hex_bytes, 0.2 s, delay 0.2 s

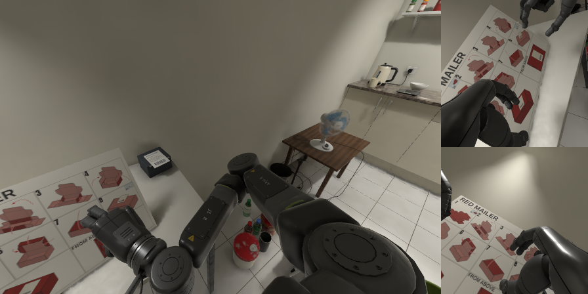R -267 390 200, -70 63 32, -51 -77 39, 52, tips 15 13 125, 24 80 125, 6 80 125, -10 41 66, -22 40 59. L -427 410 44, 0 100 0, -5 0 -100, 47, tips 15 -16 125, 24 -78 125, 6 -78 125, -10 -40 66, -21 -39 59. Base. Head -42 33. Camera 1397, 2 57 82, 100 -3 0

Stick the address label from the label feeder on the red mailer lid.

64A7DF8237C77C98258567FF8467F38017E48038017EB7FE8008007F28008008007FD803801800800800836800800800800800800800800800800800800800800800800800800800800
